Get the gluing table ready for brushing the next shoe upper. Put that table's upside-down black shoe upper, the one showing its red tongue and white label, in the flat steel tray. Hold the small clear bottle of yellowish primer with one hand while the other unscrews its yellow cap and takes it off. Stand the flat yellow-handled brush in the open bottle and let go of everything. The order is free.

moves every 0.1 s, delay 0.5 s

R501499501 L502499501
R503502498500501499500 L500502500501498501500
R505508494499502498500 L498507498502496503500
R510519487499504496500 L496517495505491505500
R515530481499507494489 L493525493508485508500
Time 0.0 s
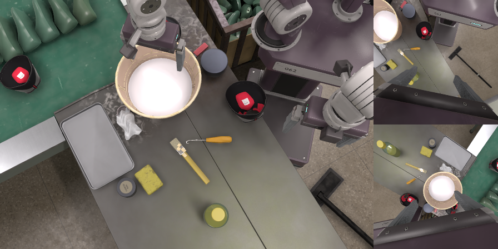C574 R481702347500600500404500527110e538639374 L570694297500600500596500473110e616651333

R522538476499510492500 L490532490511480511500
R527542474499512491482 L488536489512477512500
R531544476500513490500 L487537488512476513500
R534545479501514490481 L487537488513476514500
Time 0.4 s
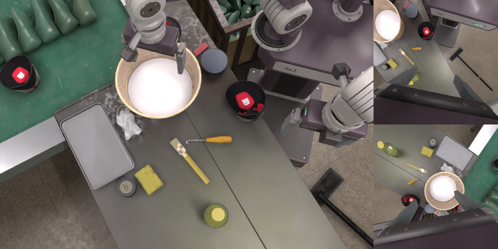C574 R482705345502600499404502529110e537639374 L569696297498600502597503477110e617651332

R538544483502515490500 L487537487513475514500
R541542486503516490481 L487537487512475513500
R543541490505516490500 L487536486512475513500
R545540494507517491497 L486536486513475514500
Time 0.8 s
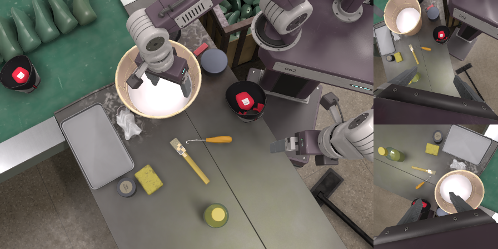C574 R491722335514599498411514543081e535641370 L564711292481597515598518508110e621651328

R547539498508518491500 L486536485513475514500
R548537503510518492500 L487536484512476513500
R549535508512519493500 L488536484512476513500
R549533513513519494500 L488536483513475513500
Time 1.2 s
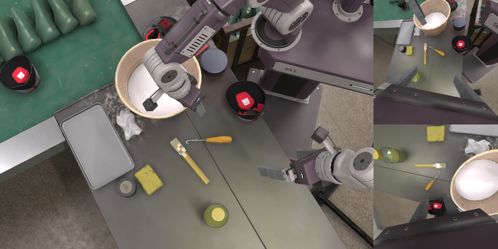C574 R504738328527596498423523560043e533644364 L559725288459589522586529541110e625652323

R547529517513518495500 L489536482513474513500
R543524520514517496500 L489536482512475512500
R534517518512513497500 L490537482512475512500
R523511514508509498500 L490537482512475513500
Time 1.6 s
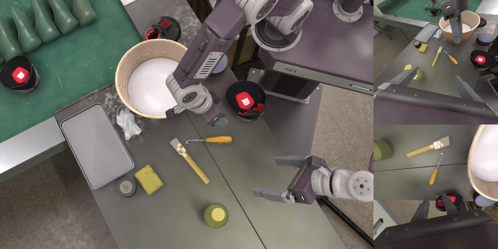C574 R526758327540592503447521582040e531648357 L551743280434573518556531577110e625658315

R512505508504505500500 L491536481511475512500
R505501504 L493533482510477511500
L495526486508482509500
L498518491505487506500
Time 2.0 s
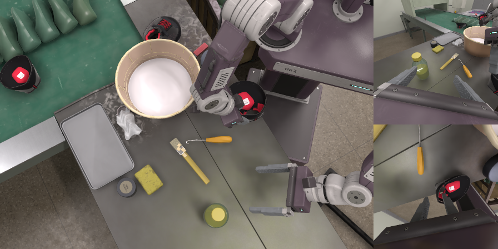C574 R543769333547588509469507595040e532653350 L547756274420560506524522595110e624669308

L499509495502493503500
L500502498500497501500
hold
hold
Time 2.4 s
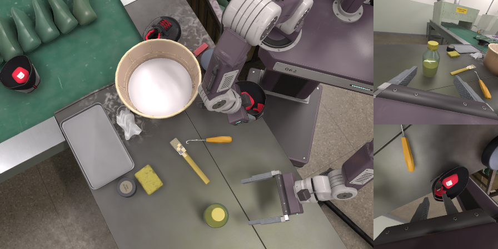C574 R549772337548587511477500597040e532654348 L543773265412545484484504599110e619685303

L501499501
hold
hold
R502499501 L502498502
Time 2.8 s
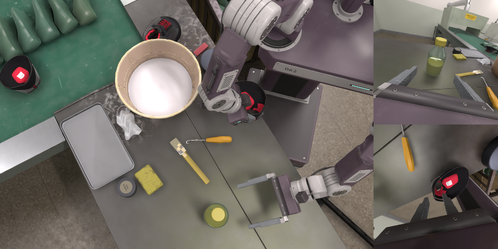C574 R549772337548587511477500597040e532654348 L542777263412542478475500597110e617691302

hold
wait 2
R503503500 L495501498
R506508501 L488504496
R510514501 L478508493
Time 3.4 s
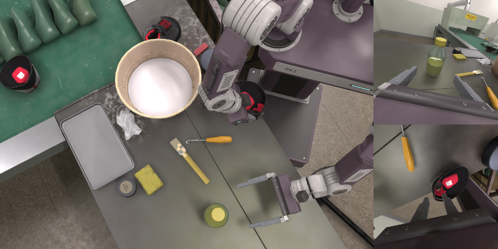C574 R549772337548587511477500597040e532654348 L542777264412542477475500597110e617691302

R513518502500500499500 L470511490
R514520503 L465511489
R512520504500500500500 L465509490
R509515504 L469505491
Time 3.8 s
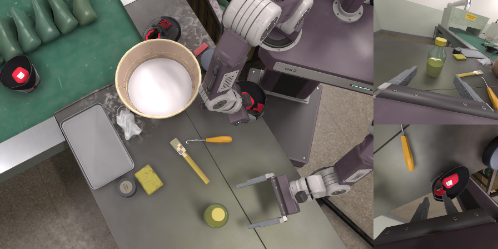C574 R550773337548587511477500597040e532654348 L541777263412542477475500597110e617691303

R506508503 L474502493
R504503501 L482500496
L490500497
L496499499
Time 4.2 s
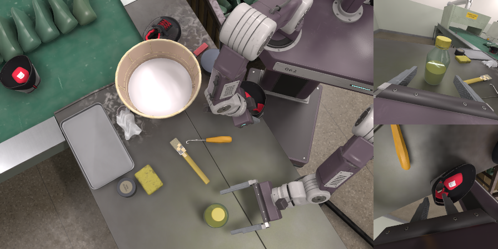C574 R555781338549586512477500597040e531659343 L527782258412543478476500597110e612701304

hold
hold
R501499501500500501460 L501499501500500500460
L501499501500500500460
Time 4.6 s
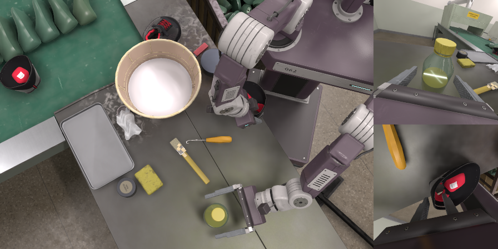C574 R557785338549586512477500597040e530663340 L518783256412543478476500597110e609712307

R501499501500500500500 L501499500500500501460
L501499500500500501460
L501499501500500500460
L501499501500500500490
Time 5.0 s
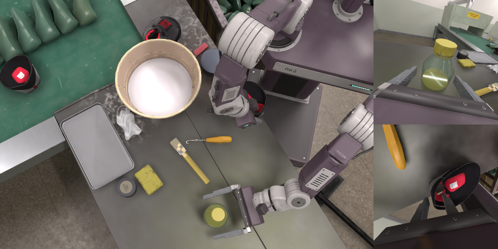C574 R557785338549586512477500597040e530663340 L516783256412543478475500597110e608713308

L502499501500500500490
L502499501500500500490
R501499500
R501495500
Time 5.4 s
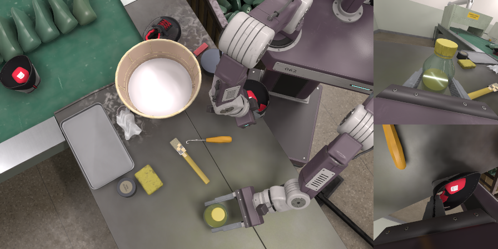C574 R557785338549587512477500597003e530663340 L516784255412542478475500597069e608714308

R501490500
R501483501
R501478501
R501480501
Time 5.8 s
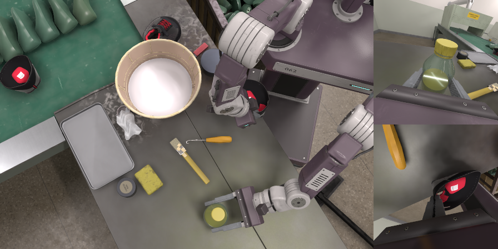C574 R557785338549586512477500597003e530663340 L516784255412542478475500597069e608714308

R502486501
R502493501
R501497500
hold
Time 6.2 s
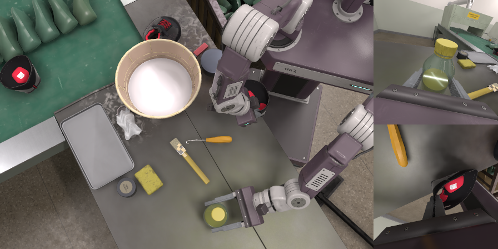C574 R557781338549587512477500597003e532659342 L516784255412542478475500597069e608714308

hold
hold
hold
hold
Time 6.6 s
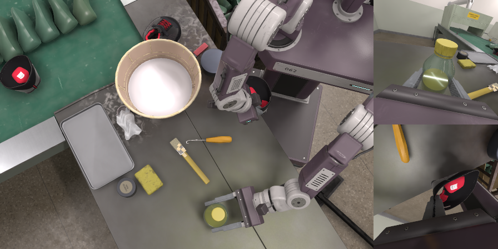C574 R557775338549587512477500597003e535655345 L516784255412542478475500597069e608714308

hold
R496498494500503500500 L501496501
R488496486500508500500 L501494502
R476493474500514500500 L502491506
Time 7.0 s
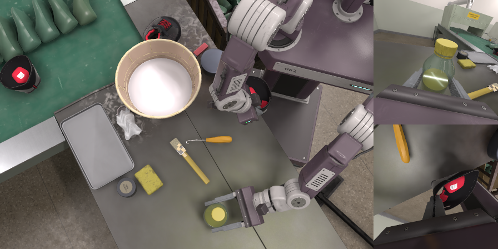C574 R557775338549587512477500597003e535655345 L516784255412542478475500597069e608714308

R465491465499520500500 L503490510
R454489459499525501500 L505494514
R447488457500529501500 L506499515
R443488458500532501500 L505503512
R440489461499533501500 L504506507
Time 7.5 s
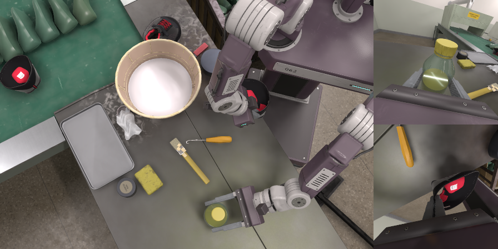C574 R553774334550586508484500599003e533655346 L517783256412543478475500597069e608713308

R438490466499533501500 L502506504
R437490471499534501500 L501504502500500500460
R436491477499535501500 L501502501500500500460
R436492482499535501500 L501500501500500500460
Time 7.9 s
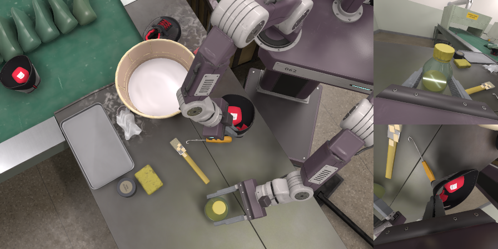C574 R533769317549587490521499598003e527657349 L518781261412542477475500597071e607705308

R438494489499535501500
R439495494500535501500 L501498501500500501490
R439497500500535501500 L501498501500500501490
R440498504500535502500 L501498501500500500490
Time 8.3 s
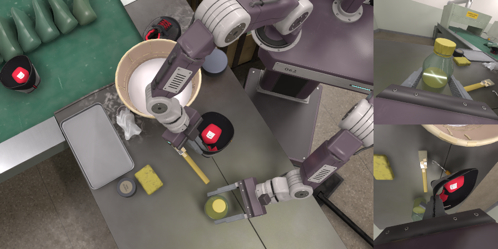C574 R506765303539587469564499577003e519662352 L519784262412543478475500597074e607706309

R442499510500535502500
R444501514500535501500
R446502519500535501500
R446503523500535502500
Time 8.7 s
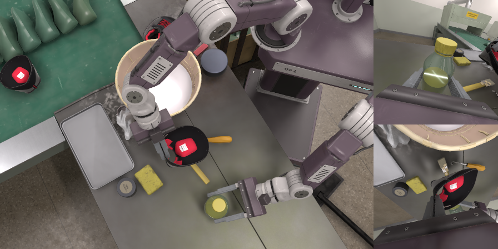C574 R480763299519587454593499537003e512666356 L519784262412542478475500597070e607707309

R448505527501535502500
R450506530501535501500
R452507533500535501500
R454508535500534501500
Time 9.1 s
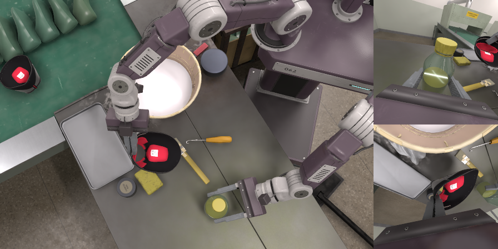C574 R455764303495587451599499488003e508669360 L518784262412543478475500597070e607706309

R461511532500530501500
R468515528501525502500
R480519519501517502500
R490522511500510502500
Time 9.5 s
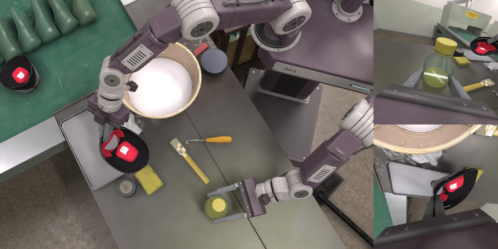C574 R433766314472587460581499442003e505674362 L518784262412543478475500597070e607706309

R497523505
R500521502
R502516501
R502510501500500500538
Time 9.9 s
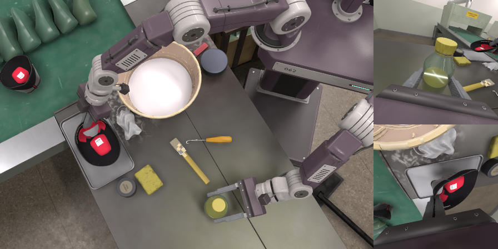C574 R418772327459587474553499415003e500682364 L518784262412543478475500597070e607706309

hold
R502500501
hold
hold
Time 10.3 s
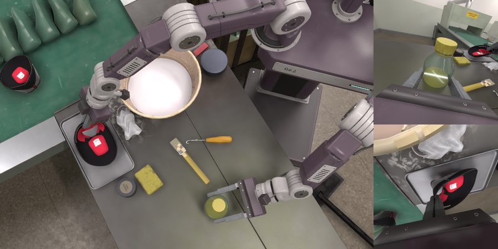C574 R416782328456587476548500412003e498690364 L518784262412543478475500597070e607706309

hold
hold
hold
hold
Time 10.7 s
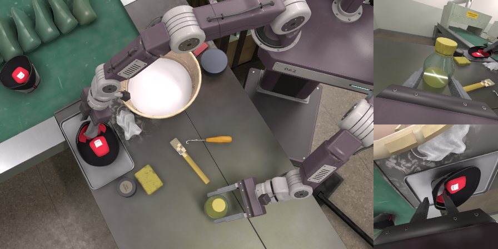C574 R416784328456587476548500412041e498692363 L518784262412543478475500597070e607706309

hold
R502497501 L502498501
hold
hold
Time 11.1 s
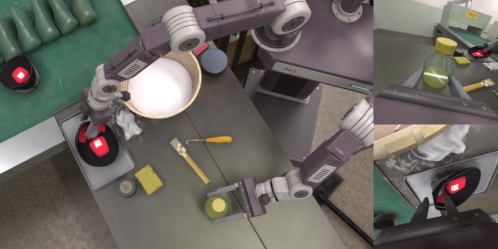C574 R416784328456587476548500412041e498692363 L518784262412543478475500597070e607706309

hold
R501493501
R502486500
R505475498501499500500
R511466494502496500500
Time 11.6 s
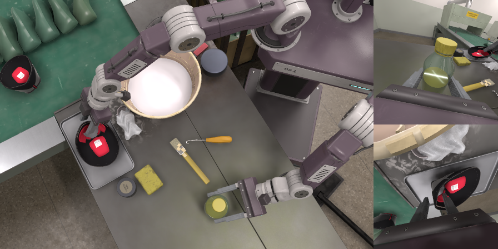C574 R416783328456587476548500412041e498692363 L519784262412543478475500597070e607706309

R522464486503491499500
R534466478505486498512
R545469471507482497500
R552473467508479496519
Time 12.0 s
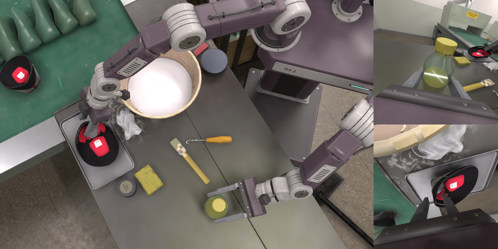C574 R416780328456587476548500412041e498690364 L519784262412543478475500597070e607706309

R556477466509477496500
R557480466509477496500
R558482465508477496500
R559483465508477496500
